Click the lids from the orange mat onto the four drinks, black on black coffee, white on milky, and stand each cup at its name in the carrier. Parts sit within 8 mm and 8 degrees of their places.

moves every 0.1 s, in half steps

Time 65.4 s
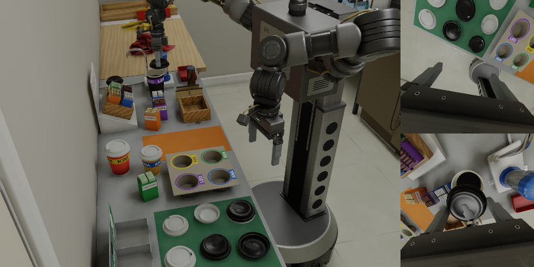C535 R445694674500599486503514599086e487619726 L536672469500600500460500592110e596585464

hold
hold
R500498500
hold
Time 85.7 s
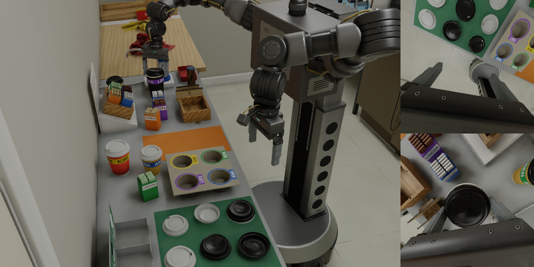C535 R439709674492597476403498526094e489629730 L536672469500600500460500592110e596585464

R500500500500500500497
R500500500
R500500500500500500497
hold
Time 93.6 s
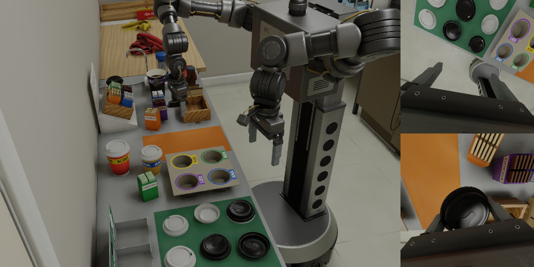C535 R470718601500600500463500593085e460620657 L536672469500600500460500592110e596585464

R534562412497532501500e502552400
R531562422498528499500e508558413
R524560443500520500500e508566436
R514558469500512500500e504556463
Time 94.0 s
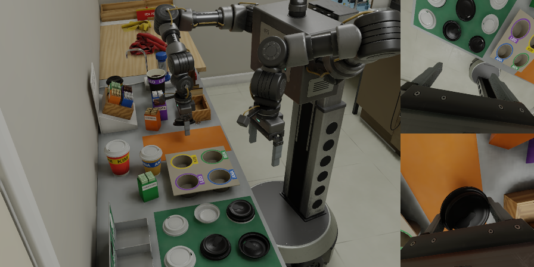C535 R476731587500600500480500598085e460632639 L537673469500600500460500592110e596586464

R504548489e503542482
R501542498
R499530502
R500516500
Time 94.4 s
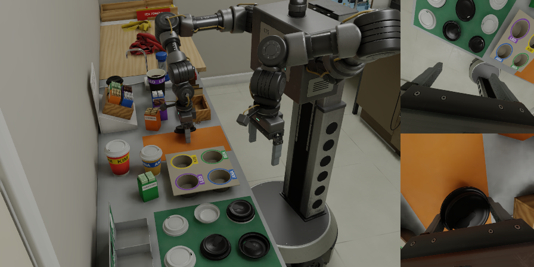C535 R476738586500600500481500598085e461639637 L536672469500600500460500592110e596586464

R500508500500500500510
R500502500500500500505
hold
hold
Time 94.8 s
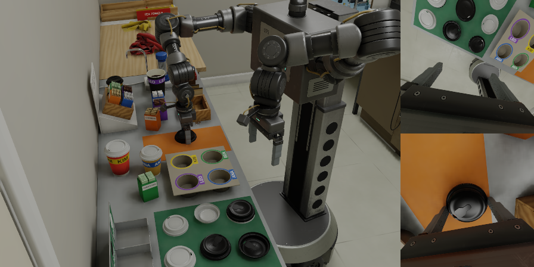C535 R476739586500600500481500598091e461639637 L536672469500600500460500592110e596586464

hold
hold
hold
hold
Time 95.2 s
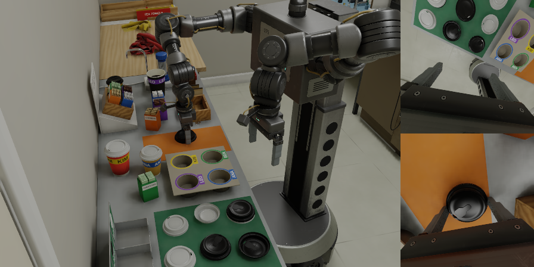C535 R476739586500600500481500598091e461639637 L536672469500600500460500592110e596586464

hold
hold
hold
hold
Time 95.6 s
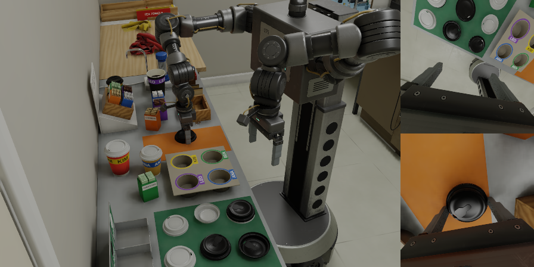C535 R476739586500600500481500598091e461639637 L536672469500600500460500592110e596586464

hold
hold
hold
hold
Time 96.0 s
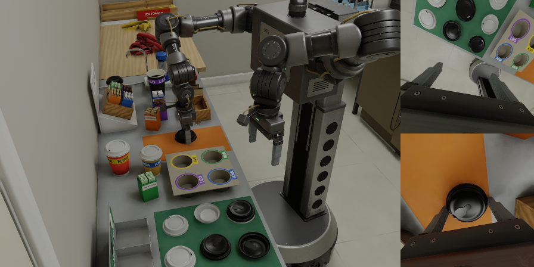C535 R476739586500600500481500598091e461639637 L536672469500600500460500592110e596586464

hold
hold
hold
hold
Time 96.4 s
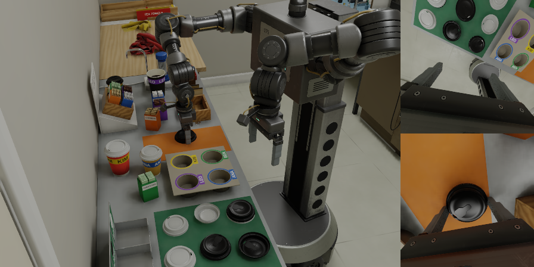C535 R476739586500600500481500598091e461639637 L536672469500600500460500592110e596586464

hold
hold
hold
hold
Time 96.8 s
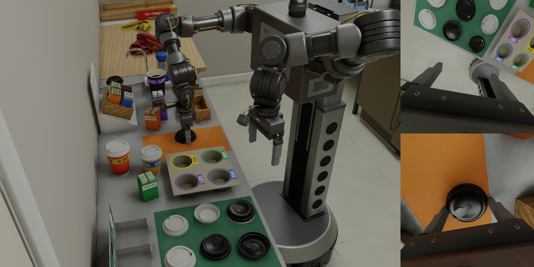C535 R476739586500600500481500598091e461639637 L536672469500600500460500592110e596586464

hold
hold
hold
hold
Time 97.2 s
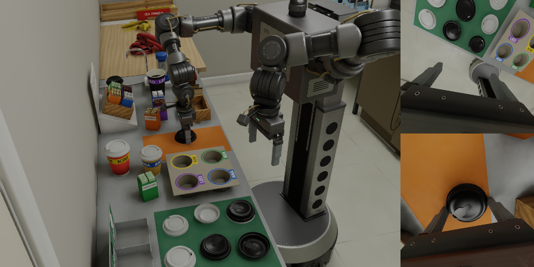C535 R476739586500600500481500598091e461639637 L536672469500600500460500592110e596586464

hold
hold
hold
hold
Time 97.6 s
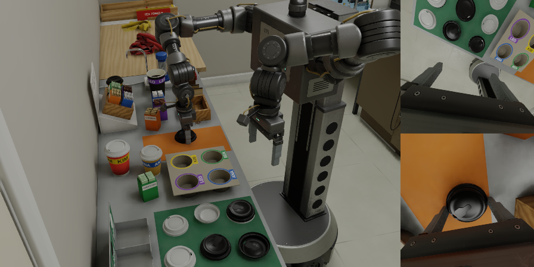C535 R476739586500600500481500598091e461639637 L536672469500600500460500592110e596586464

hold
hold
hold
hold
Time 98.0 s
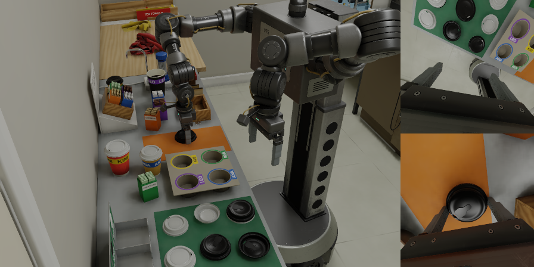C535 R476739586500600500481500598091e461639637 L536672469500600500460500592110e596586464

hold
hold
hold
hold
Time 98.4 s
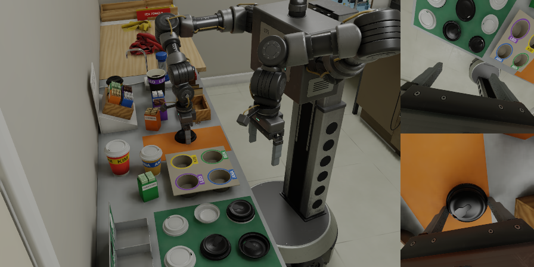C535 R476739586500600500481500598091e461639637 L536672469500600500460500592110e596586464

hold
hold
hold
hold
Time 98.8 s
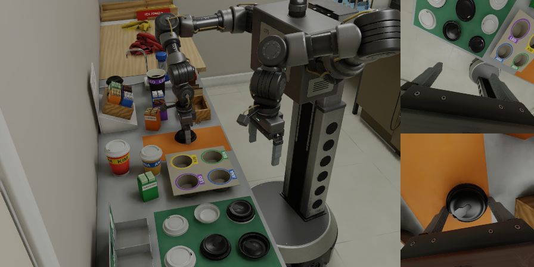C535 R476739586500600500481500598091e461639637 L536672469500600500460500592110e596586464

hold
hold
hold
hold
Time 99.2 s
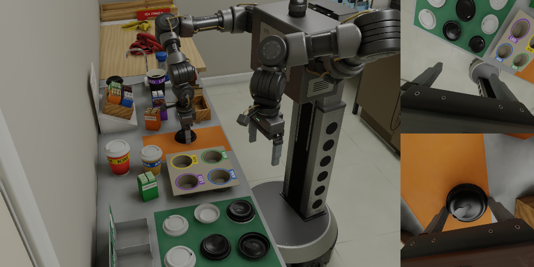C535 R476739586500600500481500598091e461639637 L536672469500600500460500592110e596586464

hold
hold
R500500500500500500506
hold
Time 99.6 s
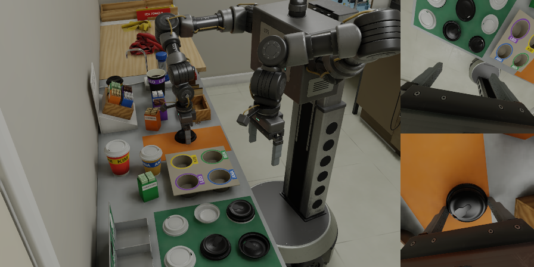C535 R476739586500600500481500598093e461639637 L536672469500600500460500592110e596586464

hold
hold
R500500500500500500508
hold
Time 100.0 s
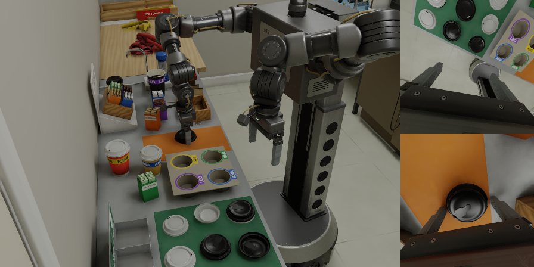C535 R476739586500600500481500598105e461639637 L536672469500600500460500592110e596586464

hold
hold
R500494500
R500486500
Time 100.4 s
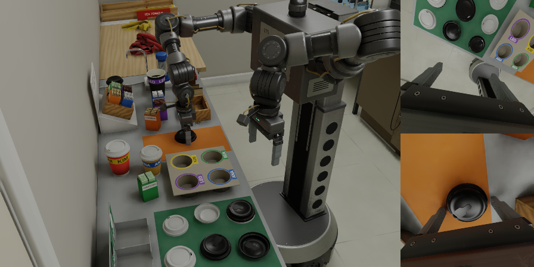C535 R476738586500600500481500598105e461639637 L536672469500600500460500592110e596586464

R500472500
R499460502
R499456502500500500497
R502458501
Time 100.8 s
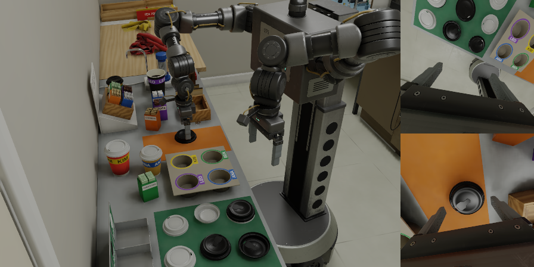C535 R476731586500600500481500598105e461634638 L536672469500600500460500592110e596586464

R500468500
R500484500500500500497
hold
R500500500500500500497
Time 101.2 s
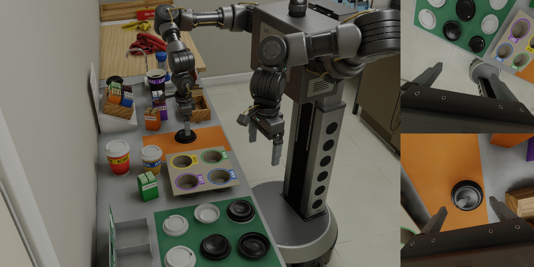C535 R476727586500600500481500598096e461631639 L536672469500600500460500592110e596586464

hold
R502500501500500500497
hold
R500502500
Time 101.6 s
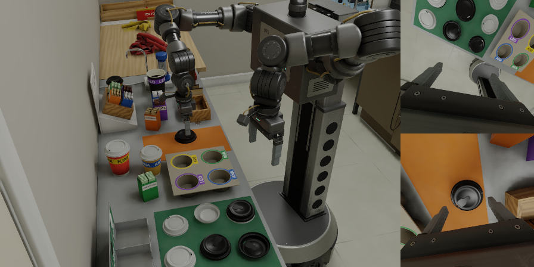C535 R476727586500600500481500598093e461631639 L536672469500600500460500592110e596586464

R498512499496500499500
R498526499494500500500
R497540501494502500500
R497546501494502500500
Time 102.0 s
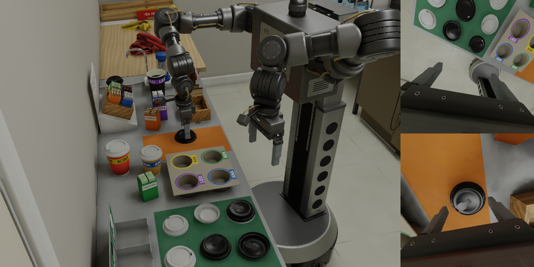C535 R475733586501600496482504598093e460635640 L536672469500600500460500592110e596586464

R497540501496500499500
R499528502
R498512512
R498504523498500499500
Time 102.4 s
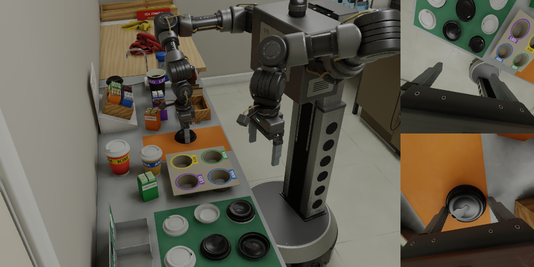C535 R475738587501600495481505598093e459640642 L536672469500600500460500592110e596586464

R496498520490500498500
R498498512484500498500
R499502504488500498500
R500504500
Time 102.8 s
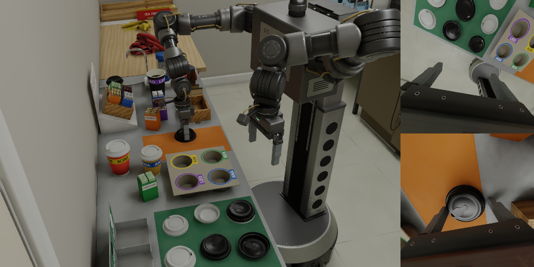C535 R475738590502599487482513597093e458641651 L536672470500600500460500592110e596586464

R500506500
hold
R500506500498500499500
hold
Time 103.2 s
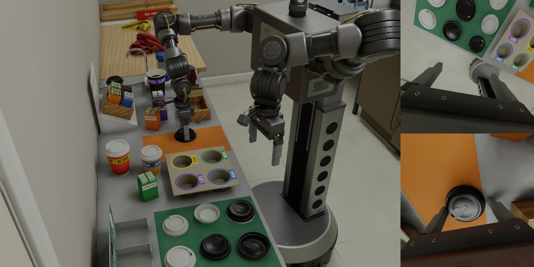C535 R475738590502599488482513598093e458641651 L537672469500600500460500592110e596586464

R500506500498500499497
R500506500498500499500
hold
R500506500498500499497
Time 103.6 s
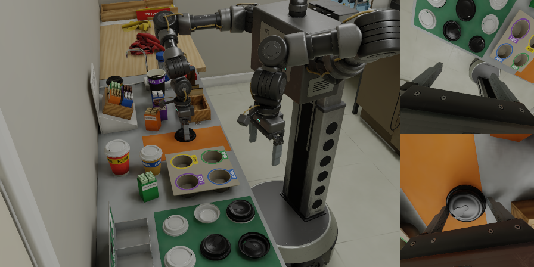C535 R475738590502599487482513597087e458642651 L537672469500600500460500592110e596586464

hold
R500506500498500499497
hold
hold
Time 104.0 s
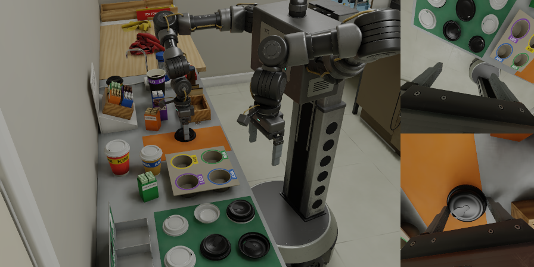C535 R475738590502599487482513597086e458642651 L537672469500600500460500592110e596586464

hold
R500502500
R500498500
R500490500
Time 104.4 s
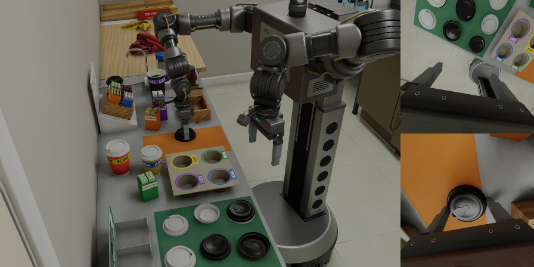C535 R475738590503599487482513597086e458642651 L536672469500600500460500592110e596586464

R500482500
R500472500
R500468500
R501468498
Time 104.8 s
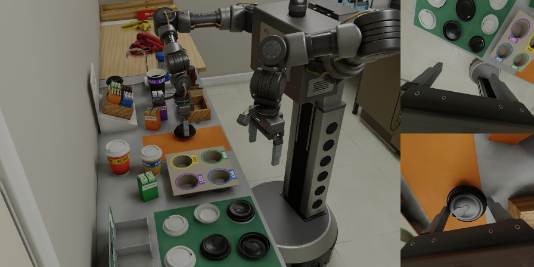C535 R475732590502599486482514597086e458638652 L536672469500600500460500592110e596586464

R500472500
R500484500
hold
hold
